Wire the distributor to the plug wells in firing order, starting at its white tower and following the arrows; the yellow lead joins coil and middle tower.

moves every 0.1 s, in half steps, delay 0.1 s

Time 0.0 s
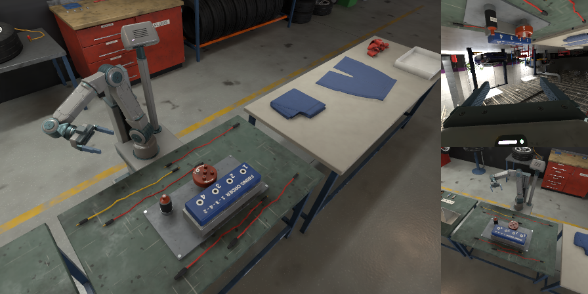C546 R383700448598516485515502599110e371667529

hold
R500498500
R500490500e500492500
R500482500e500482500
R500474500e498470499
R500466500e498464499
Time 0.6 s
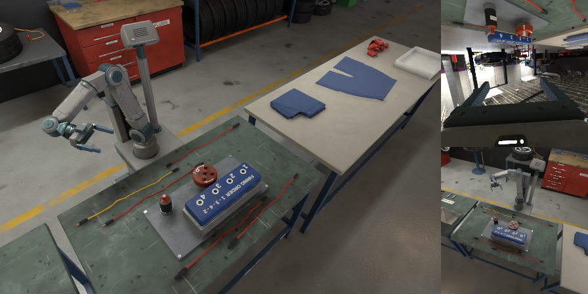C546 R383697448598516485515502599110e372664529

R500458500e500458500
R500450500e504456501
R500446500e508456498
R500450500e506458499
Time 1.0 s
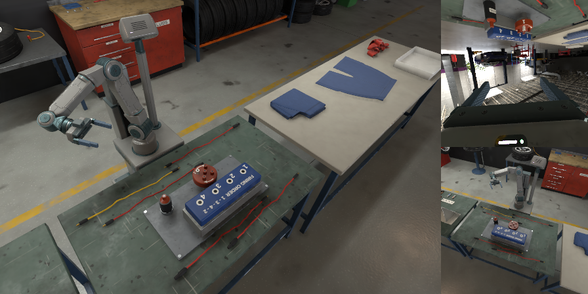C546 R383687448598516485515502599110e373655529

R500458500e500458500
R500460500e497458501
R500458500e500458500
R500458500e500458500
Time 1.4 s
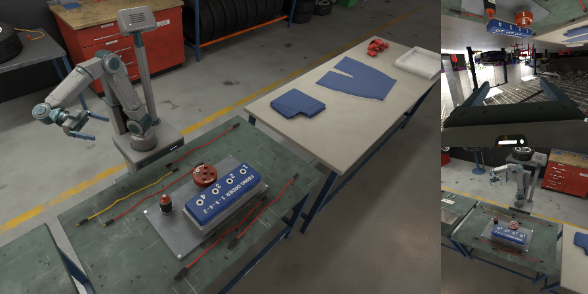C546 R383678448598516485515502599110e373646528

R500458500e500458500
R500460500e499458502
R500460500e499458502
R500456500e500458500
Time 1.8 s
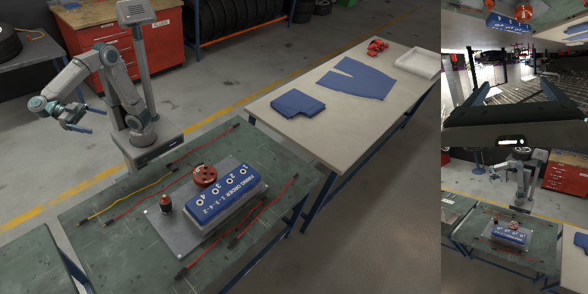C546 R383669448598516485515502599110e373637528

R500456500e500458500
R502460501e500458500
R500462500e497458501
R500458500e500458500
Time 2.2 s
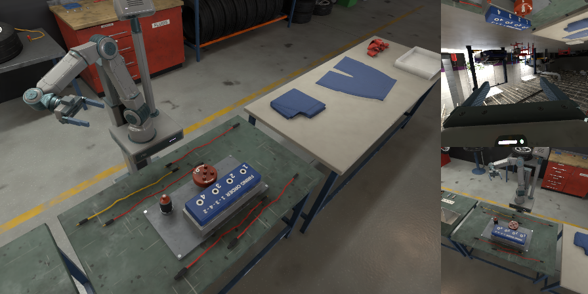C546 R383661448598516485515502599110e373628529

R500458500e500458500
R500458500e500458500
R500456500e500458500
R500458500e499458502
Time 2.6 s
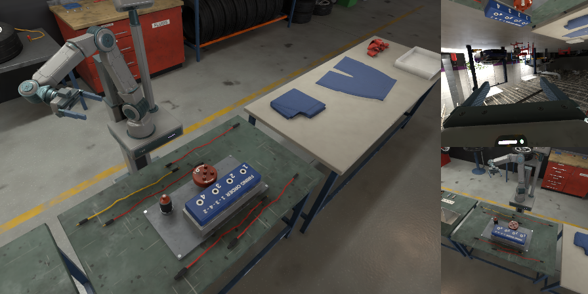C546 R383652448598516485515502599110e373620528

R500458500e500458500
R500460500e500458500
R500458500e500458500
R500460500e500458500
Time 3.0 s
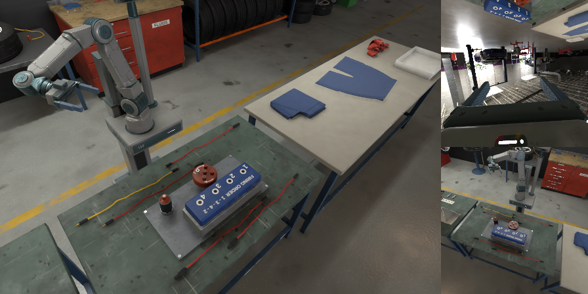C546 R383643448598516485515502599110e373611528

R500458500e500458500
R500458500e500458500
R500460500e499458502
R500466500e494458501
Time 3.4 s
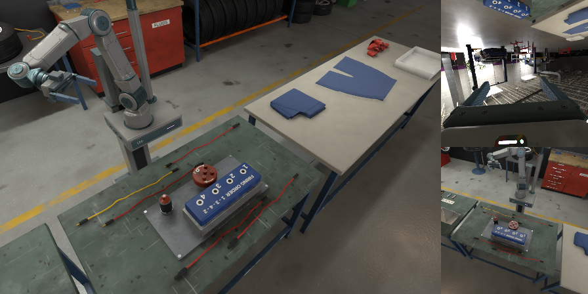C546 R383634448598516485515502599110e373602528

R500474500e492464502
R500484500e494478501
Re499492502
hold
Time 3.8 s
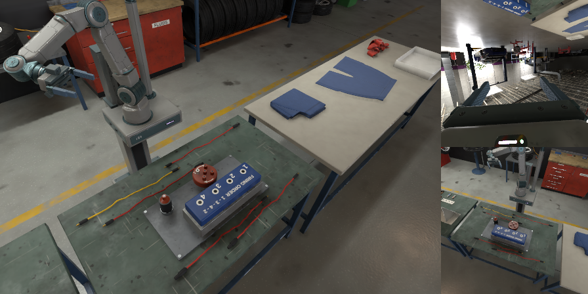C546 R383630448598516485515502599110e371597529

hold
B504500503
B515500513
B530501528
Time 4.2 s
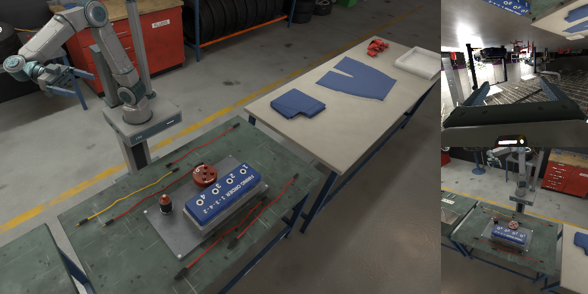C546 R385629447598516486514502599110e373597527

R508500496 B544502543
R508500496 B554503552
B559503554
B557503552
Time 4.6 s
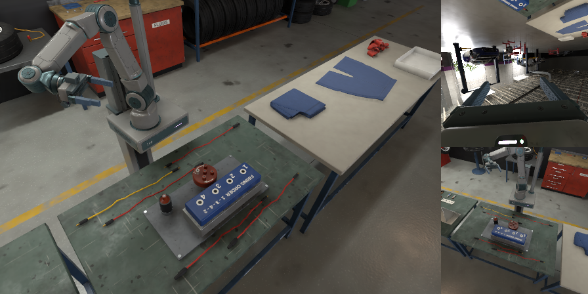C546 R414629433599516500500502600110e390597511

B551502545
B539501535
B525501521
hold
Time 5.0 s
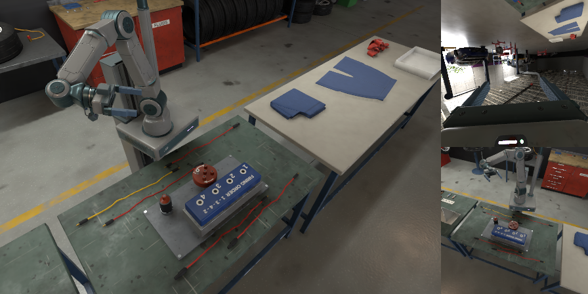C546 R439630425598516510489501599110e406597500

hold
hold
hold
R503500497
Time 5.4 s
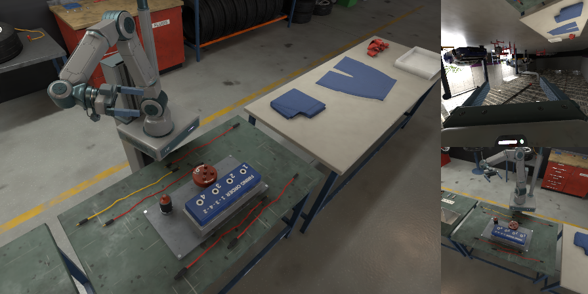C546 R438629425598516510490502599110e406597500

hold
hold
R516522485496500501460
R530542470490502501460
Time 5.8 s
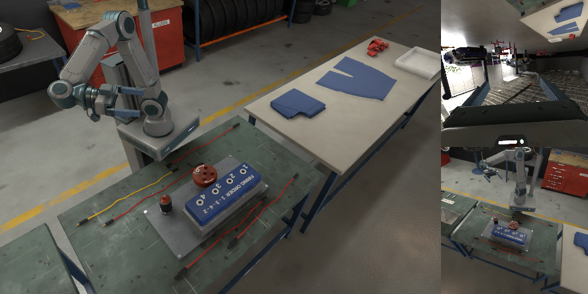C546 R439631424598516510490503599101e404597500

R530550462479502503460
R526548460467504505465
R523540466461504508500
R519534470461504508500
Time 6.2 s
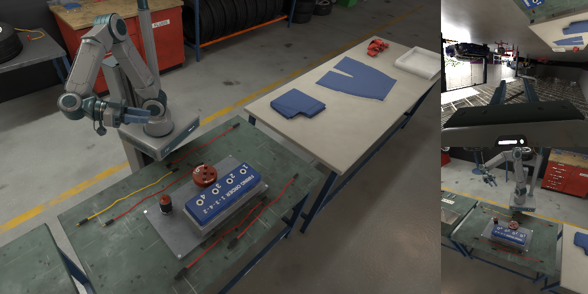C546 R445641416598520504491523597036e398599496

R516530472463504509500
R517530474463502509500e499500499
R522536480463500512500e501500499
R532544487465498515500e506498497
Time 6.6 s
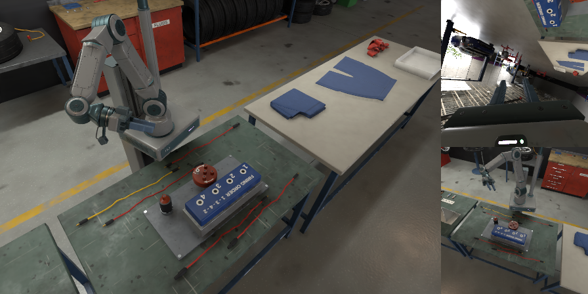C546 R449648411596527496490547587036e397600495

R538558503473490521500
R540570520482484527500
R535574533486478529500
R529570538487476531500
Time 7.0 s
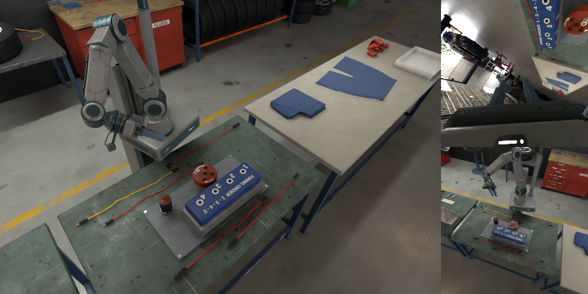C546 R457661414590543501472558577036e401599494

R521566541489474529500
R515562540490474528500
R512558540489472526500
R509554540489470524500e509500495
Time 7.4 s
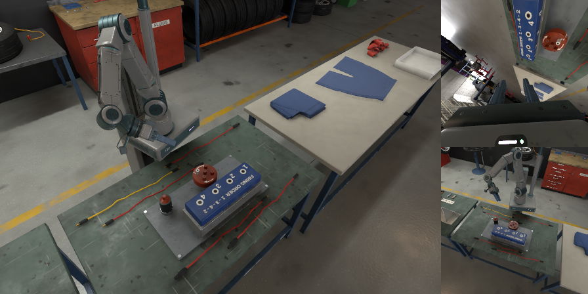C546 R461674423579560513447556564036e406598493

R505552538489470524500e505502493
R501548537490470522500
R501544534489468521500
R503542533489466521500
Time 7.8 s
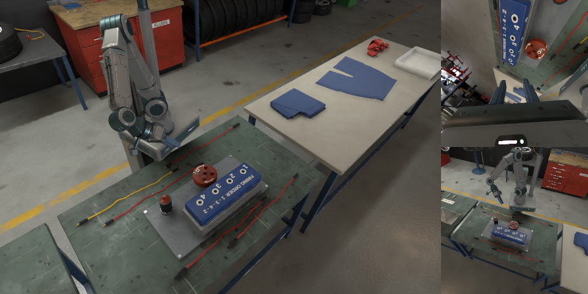C546 R462685431564573523426550545036e407598491

R499538528489466518500
R496538525489466518500
R496536522488466516500
R495534518488466516500
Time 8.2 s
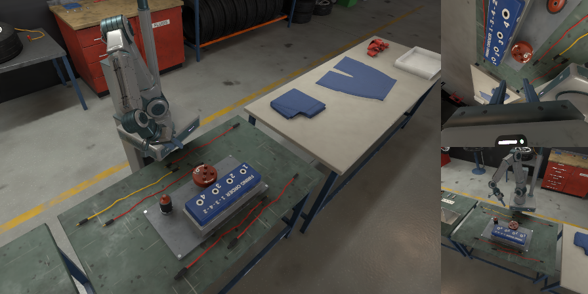C546 R461693436547583531412542521036e408598489

R494532514488466516500
R492532510488466516500
R490532507488468516500
R489530502488468519500
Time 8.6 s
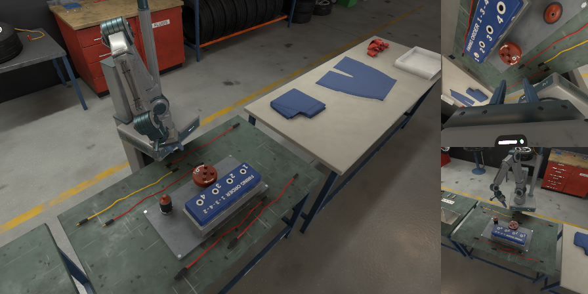C546 R459700439529590532406533495036e408599485

R485530498488468522500
R483528491488470522500
R479524486486472523500
R477522483486472523500e508504479
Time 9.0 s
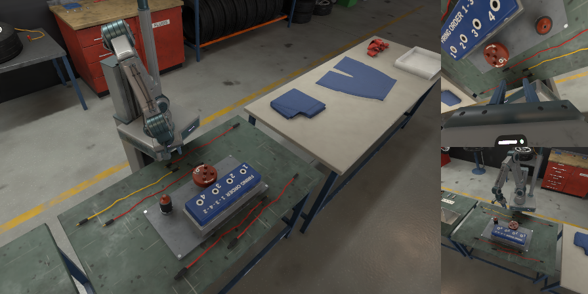C546 R456706437508596528405516472036e410600481

R477518480486472526500e508506479
R477516475486472526500
R479512473486474526500
R480510472487474525500
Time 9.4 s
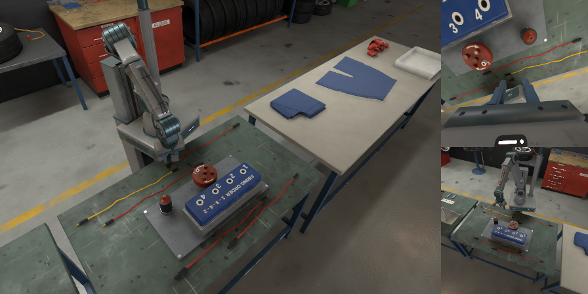C546 R451709432485597517412495453036e413601477

R485506468487472525500
R493504466489470524500
R502502466489468521500
R506504465491466519500
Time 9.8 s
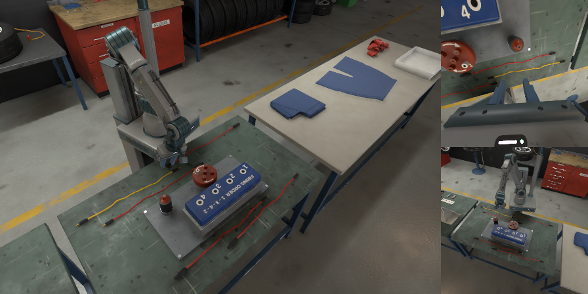C546 R449711425467594504426477436036e416603471

R513504464492464518500
R520504463492464515500
R527504462494464514500e515518463
R532504461494464514500e516520458
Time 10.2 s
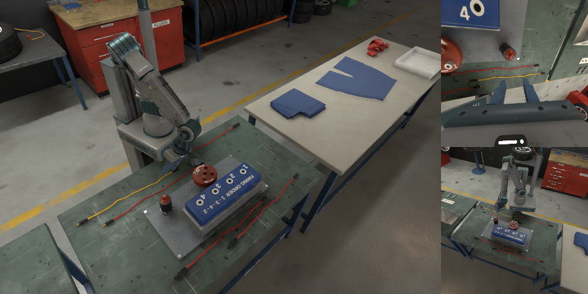C546 R453711418457590489448466422036e420606464

R539506457494464514500e521522457
R545506457494462511500
R552506459494462511500
R556506458494462511500
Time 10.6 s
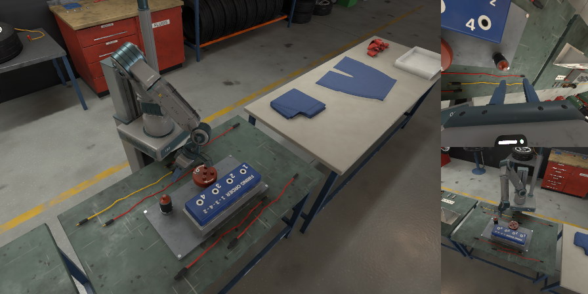C546 R462713409454585473474459413036e425611455

R563508456492462512500
R567510455492464512500e539532459
R574510457492464512500e540536458
R580512454492462512500e546538461
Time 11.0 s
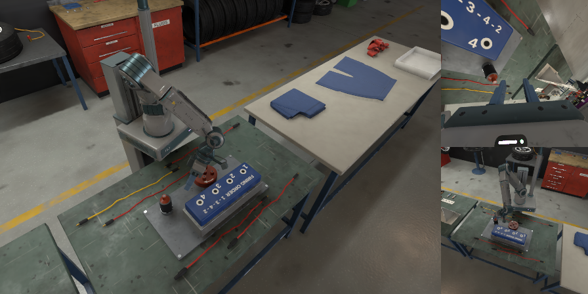C546 R476715400456579457502453412036e433617447

R589516455492462512500e556542466
R597518455492464512500e563546468
R603522458492468512500e568552468
R605526461492470512500e574556471
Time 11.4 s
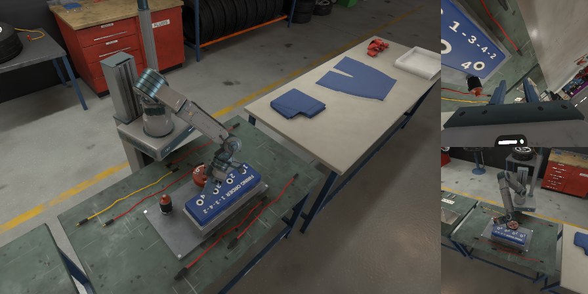C546 R496718391462573443528451418036e446627440

R602534467494474511500e578564476
R599540472497480511500e579568480
R587546483503486516500e579572486
R571546492507490520500e574570492
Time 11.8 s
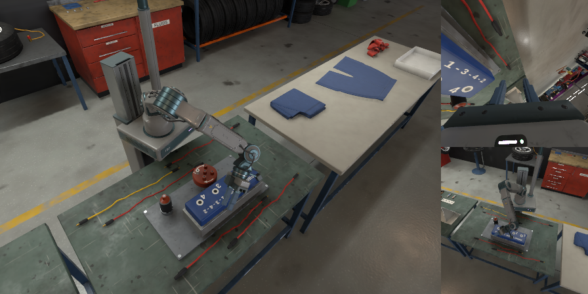C546 R516726385464569437545453424036e463641436

R550540498511488525500e560562497
R533534500516486529500
R524530500517486531500
R526532498517484531500
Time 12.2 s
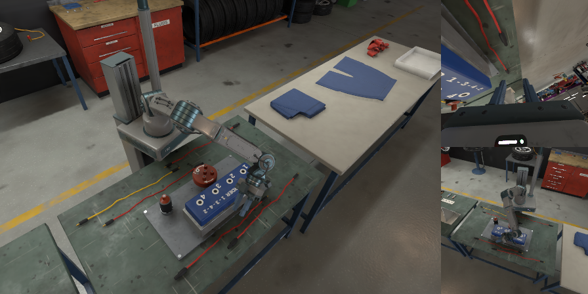C546 R525734385456567440560472425036e474653436

R528538499520484531500
R528544499520486531500
R527556494516488523500
R523560493512490516500e535572506
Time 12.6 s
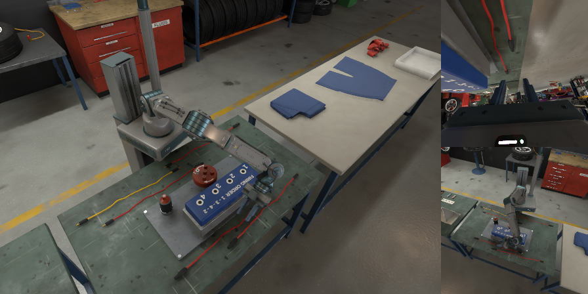C546 R531744384448565444571495429036e484667438

R510540493
R502514496503498503500
hold
R501500501
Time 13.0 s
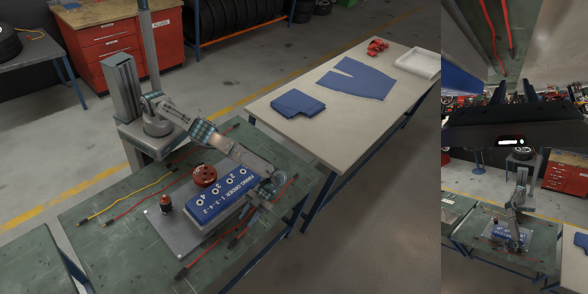C546 R532749383447564445572501431036e487673438

R501506501
R499526501
R497550500
R493566495
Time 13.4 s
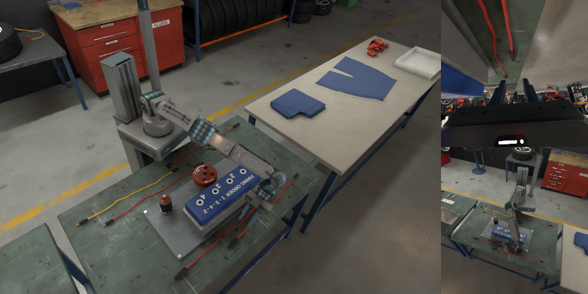C546 R532754384447564445572500431036e487676438

R488572489499500499500
R480570483e498548489
R474568477499502499500e494550487
R470562473500502500500e488546487
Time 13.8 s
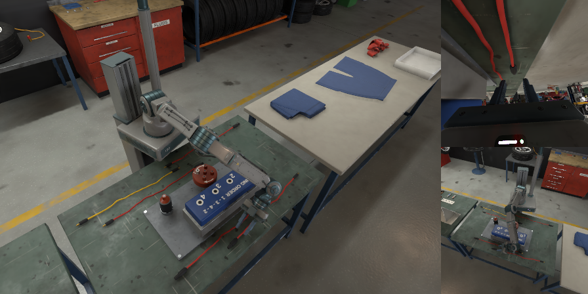C546 R528769380447564445572500430036e487686437

R473552473e491536490
R476540476
R483528481
R492514491
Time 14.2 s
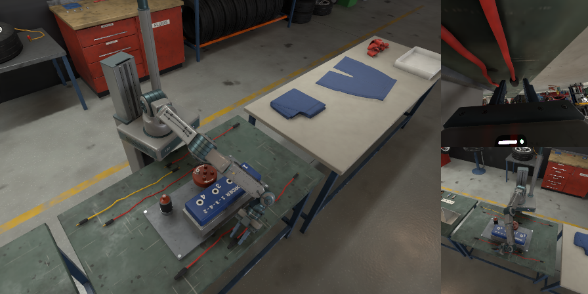C546 R523778375447564445572500430036e486692435

hold
hold
R500502500
R499502499500500500464
hold
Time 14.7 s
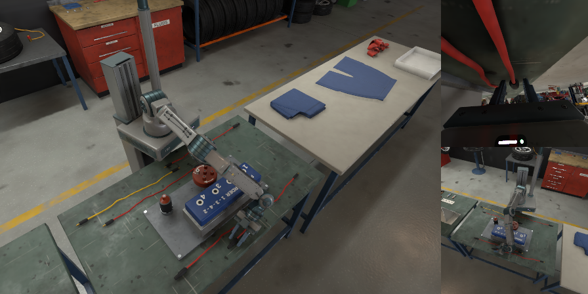C546 R523778375447564445572500430036e486693435

hold
hold
R499498499
R507476499499500499500
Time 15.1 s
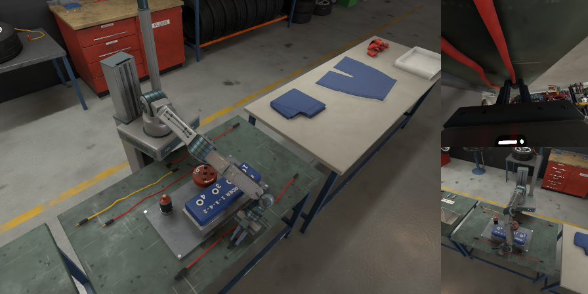C546 R523778375447564445572500430018e485692435

R517450501496502496500
R535432506489504485500
R548432508483506478500
R558438510480508472500e507460510
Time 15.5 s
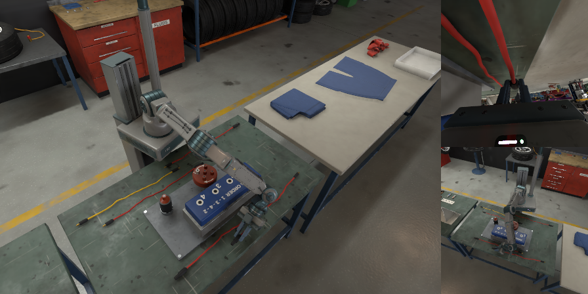C546 R529766376451565441569488429018e486683436

R560448510480510469500e509474510
R560454510482510468500
R560456510482510468500
R563458513483510467500
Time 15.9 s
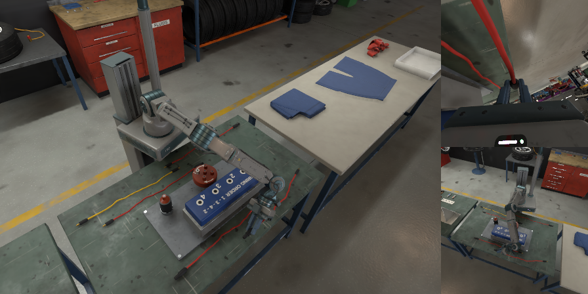C546 R542756378462566436559464428018e489678439

R563460513485512465500
R566462516486512464500
R564464517488510465500
R567466520488510465500
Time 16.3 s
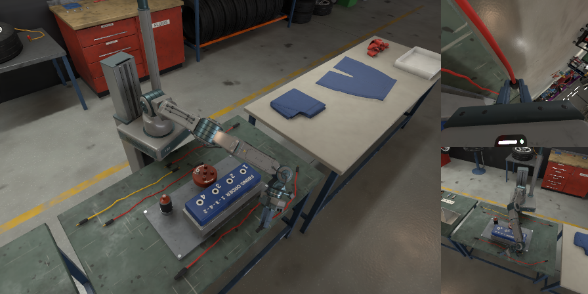C546 R555748381473568432541444428018e492675443

R565468522489512464500
R565470527492512464500e516500518
R564470532493512463500
R556470538496512463500
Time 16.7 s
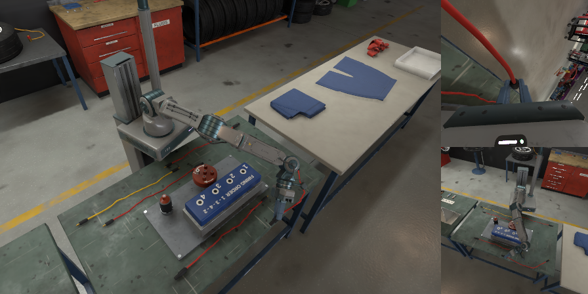C546 R569742387484569429518432429018e496674447

R549470548496512463500
R534470558499512463500
R519474566499512463500
R499476568502512463500e471440489
